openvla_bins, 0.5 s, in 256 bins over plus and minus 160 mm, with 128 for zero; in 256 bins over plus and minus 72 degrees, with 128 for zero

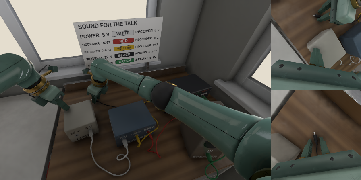R -207 47 656, -32 67 67, 31 -59 74, 25. L -285 71 507, 28 63 73, 87 16 -47, 0. Base. Head -28 41. Camera 1269, 0 -75 -66

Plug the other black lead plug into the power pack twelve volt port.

128 130 130 128 128 128 59 128 128 128 128 128 128 0 128 128 128 128 128
